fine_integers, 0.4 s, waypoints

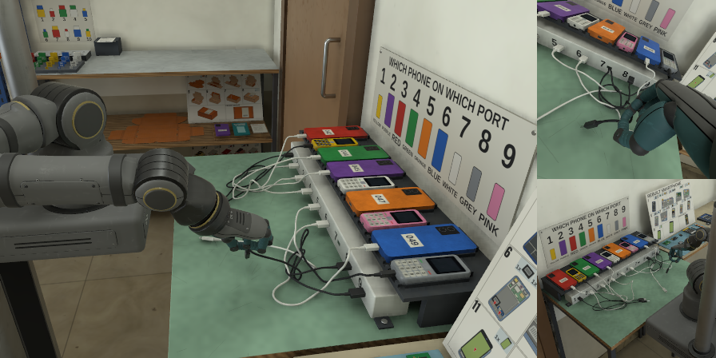R 356 -207 72, 6 37 -93, 99 -15 0, 0, tips 15 33 91, 16 44 92, 5 37 53. Base. Camera 297 -776 502, 14 88 -46, 99 -15 1
35646,-20729,7202,-21719,-18609,-4214,0,1478,3332,9093,1570,4401,9247,547,3750,5344,0,0,0

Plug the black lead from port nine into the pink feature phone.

35005,-21645,4202,-22640,-17652,-4416,10,1510,3924,8787,1708,3745,8838,545,3708,5290,5,8,0
